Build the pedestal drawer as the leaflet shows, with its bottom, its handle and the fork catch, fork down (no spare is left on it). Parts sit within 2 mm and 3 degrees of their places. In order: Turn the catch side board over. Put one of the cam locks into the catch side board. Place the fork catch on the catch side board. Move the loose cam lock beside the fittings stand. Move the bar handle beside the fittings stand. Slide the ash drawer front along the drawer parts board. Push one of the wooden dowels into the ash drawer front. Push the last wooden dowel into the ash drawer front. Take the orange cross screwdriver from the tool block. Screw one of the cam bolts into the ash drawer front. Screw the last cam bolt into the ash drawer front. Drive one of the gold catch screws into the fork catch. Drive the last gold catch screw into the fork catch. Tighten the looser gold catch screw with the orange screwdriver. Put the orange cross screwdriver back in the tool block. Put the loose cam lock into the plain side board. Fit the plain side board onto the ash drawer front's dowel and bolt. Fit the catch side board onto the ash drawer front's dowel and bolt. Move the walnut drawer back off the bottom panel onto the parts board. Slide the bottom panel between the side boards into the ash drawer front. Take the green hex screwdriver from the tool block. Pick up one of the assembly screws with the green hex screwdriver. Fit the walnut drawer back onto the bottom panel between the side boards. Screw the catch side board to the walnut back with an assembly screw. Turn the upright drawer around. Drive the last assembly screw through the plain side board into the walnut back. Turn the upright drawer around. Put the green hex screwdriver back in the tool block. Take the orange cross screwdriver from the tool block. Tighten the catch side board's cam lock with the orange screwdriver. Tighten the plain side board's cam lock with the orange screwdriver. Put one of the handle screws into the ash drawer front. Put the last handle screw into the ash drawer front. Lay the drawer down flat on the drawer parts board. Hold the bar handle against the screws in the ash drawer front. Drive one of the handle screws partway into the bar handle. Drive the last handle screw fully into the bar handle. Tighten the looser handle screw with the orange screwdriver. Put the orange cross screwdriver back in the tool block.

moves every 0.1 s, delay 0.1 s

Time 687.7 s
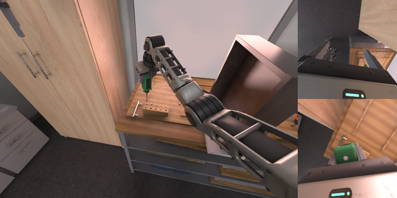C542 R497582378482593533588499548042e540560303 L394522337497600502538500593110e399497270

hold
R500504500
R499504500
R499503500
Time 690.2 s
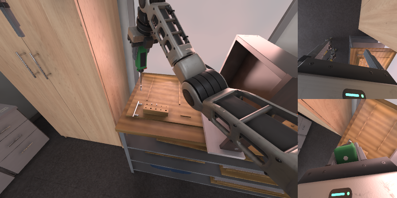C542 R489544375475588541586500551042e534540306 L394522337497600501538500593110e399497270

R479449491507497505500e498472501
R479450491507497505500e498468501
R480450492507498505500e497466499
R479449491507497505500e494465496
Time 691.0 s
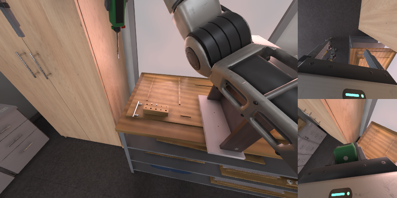C542 R474500366460573555582501558042e532513304 L394523337497600501538500593110e399497270

R512452479507497505500
R514452479507498505500
R514453478506498504500
R514453477506497504500
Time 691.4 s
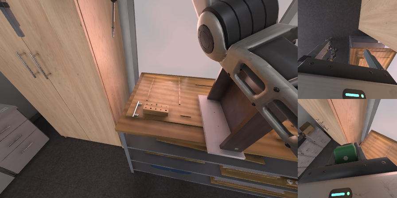C542 R479482358453565560579501561042e535508303 L394522337497600501538500593110e399496270

R514454478507497505500
R513457480507498505500
R510467485505499503500
R507479490503499502500
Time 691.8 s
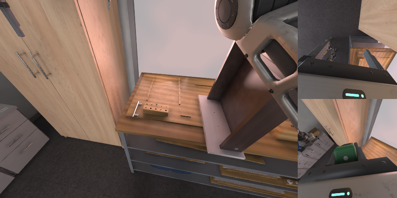C542 R485461348447555564577500564042e539497299 L394522337497600501538500593110e399497270

R503490496
R501496499
hold
hold
hold
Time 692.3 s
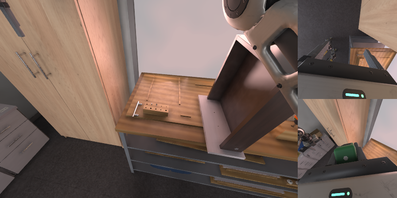C542 R486459347446554564577500564042e539496298 L394522337497600501538500593110e399496270

hold
R500500500
R500500500
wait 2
B500500498
B500500493
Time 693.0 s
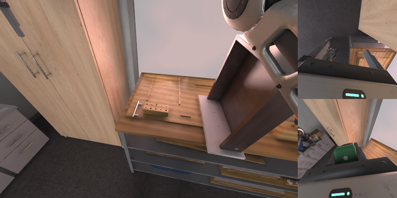C542 R486459347446554564577500564042e539496299 L394522337497600501538500593110e399496270

B500500486
B500500478
L501500500 B500500470
R502499500 L501500501 B500500463
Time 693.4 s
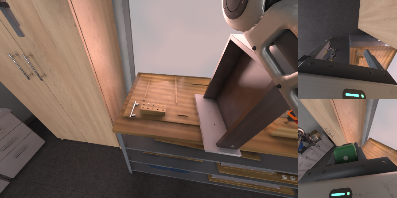C542 R486459347446554564577500564042e540496298 L394522337497600501538500593110e400497272

B500500456
B500500450
L501499500 B500500444
B500500439
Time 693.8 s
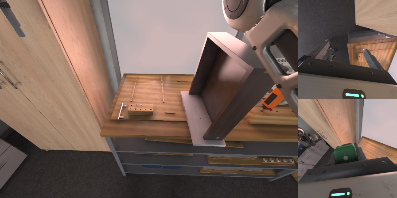C542 R486459347446554564577500564042e539496299 L394523337497600501538500593110e399497270

L501500500 B500500434
L501500500 B500500430
R501499499 B500500426
B500500423
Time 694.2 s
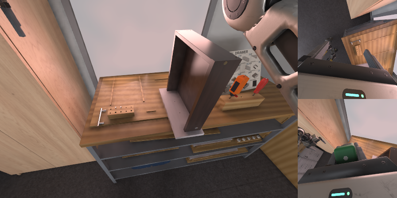C542 R486459347446554564577500564042e542496298 L394522337497600501538500593110e401496274

B500500421
B500500419
B500500418
B500500418
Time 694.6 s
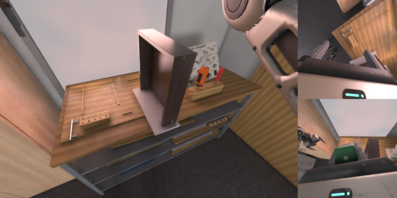C542 R486459347446554564577500564042e539496299 L394522337497600501538500593110e399496271

B500500419
B500500420
B500500422
B500500425
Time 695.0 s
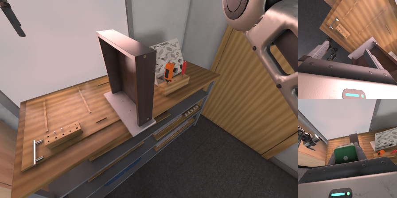C542 R486459347446554564577500564042e542496298 L394522337497600501538500593110e401496274

B500500428
B500500432
B500500436
B500500442
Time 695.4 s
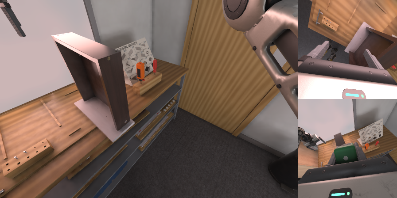C542 R486459347446554564577500564042e541496298 L394522337497600501538500593110e400496273

B500500448
B500500454
B500500460
R499500500 L499500499 B500500467
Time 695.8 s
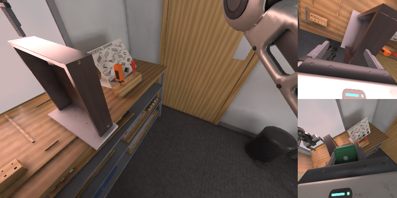C542 R486459347446554564577500564042e539496299 L394522337497600501538500593110e399496271

B500500474
R499499499 B500500482
L499500499 B500500489
R499499499
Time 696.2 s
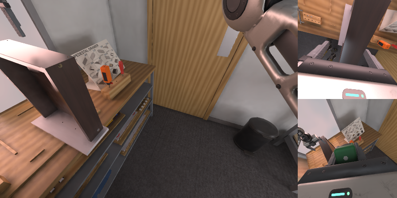C542 R486459347446554564577500564042e539496299 L394522337497600501538500593110e399496270

hold
hold
hold
hold
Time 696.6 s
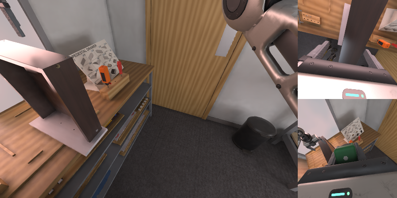C542 R486459347446554564577500564042e539496299 L394522337497600501538500593110e399497270

L503501502
L506501505500501500500
L509502509
L511502510500501500500
L510502509500501501500
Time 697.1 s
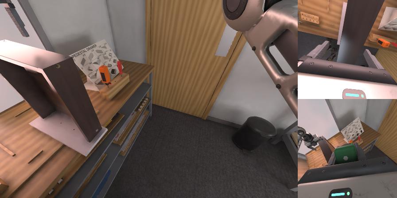C542 R486459347446554564577500564042e539496299 L396523339497600501539500592110e401497272

L508502506500501501500
L504501503500501500500
L501500501
hold
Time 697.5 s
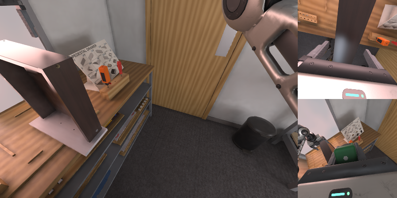C542 R486459347446554564577500564042e539496299 L399524342496600501540500592110e404497275

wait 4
L500499499
hold
hold
hold
R499503497502498500500 L499506500
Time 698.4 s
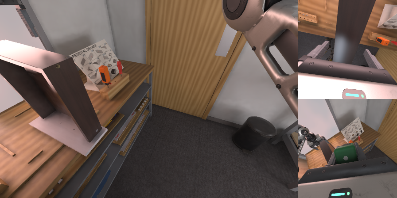C542 R486459347446554564577500564042e539496299 L399524342496600501540500592110e404497275

R498507493504496501500 L499513499500499500500
R497513488507493501500 L499519499
R496518484509489501500e509534516 L499522499
R495522481510488501500e513536515 L499521499
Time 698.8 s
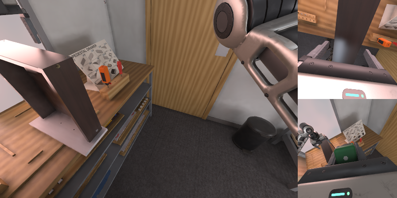C542 R485463343440548564571495570042e540503302 L399530342496600501539500592110e400499273

R495523480511487500500e511535512 L500518499
R495523479511486499500e507534509 L500513500
R495523479510486499500e507533507 L500508500
R495524479508486499500e515528506 L500504500
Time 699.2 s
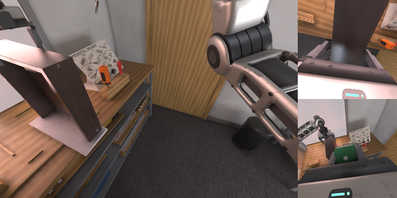C542 R482475333427538556554481582042e545522309 L399537342496600501539500592110e397502272

R495524478508486498500e515526504 L500501500501500500460
R496525478507485497500e509525502 L500500499501500500460
R495525478506484496500 L500499499500500500460
R495524478505484496500 L500499500500500500480
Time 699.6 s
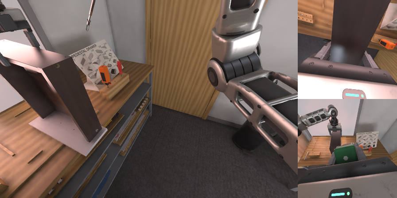C542 R480485325418536544536472589042e550531310 L399537342496600502539499592087e396502271

R496524478504485496500
R496524478503485496500
R497522480502485497500
R498517485501488498500
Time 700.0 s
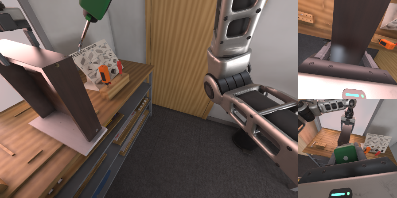C542 R478495315412539526512465593042e550541309 L399537342496600502539499592087e396502271

R499510490501493498500
R499504494501497499500
hold
hold
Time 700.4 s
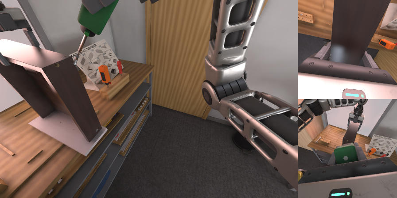C542 R478500312410541518503464593042e550545308 L399537342496600502539499592087e396502271

hold
hold
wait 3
R501503495502500505500
R501509491504500509500
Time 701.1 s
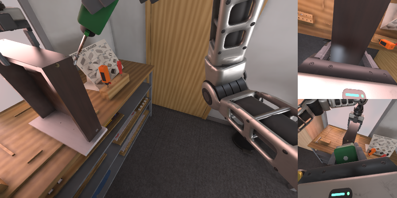C542 R478500311409538519504463593042e551547308 L399537342496600502539499592087e396502271

R501514489505500513500
R501517487506499515500
R500516488506499514500
R498514491505500511500
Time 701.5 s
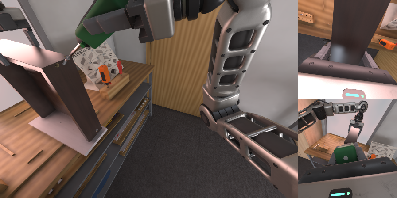C542 R478506306404519520511457590042e552562303 L399537342496600502539499592087e396502271

R498510494503500507500e498525483
R499506498501500503500
R500504499501500502500
R501505500502500504500
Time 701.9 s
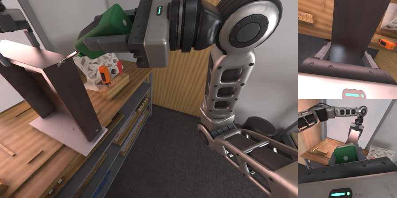C542 R477511305403509521515455588042e552575296 L399538342496600502539499592087e396503271

R503511499503500507500
R505518498504500511500
R506523497506500514500
R506525496507500515500
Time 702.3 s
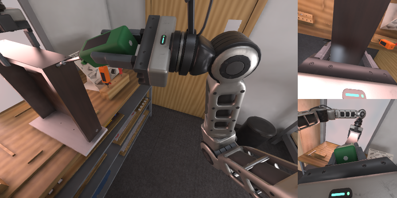C542 R479519304403493522522452585042e556590281 L399538342496600502539499592087e396503271

R505525496506500514500
R503524498506499514500e512525447
R502521499506500513500
R501517500504501510500
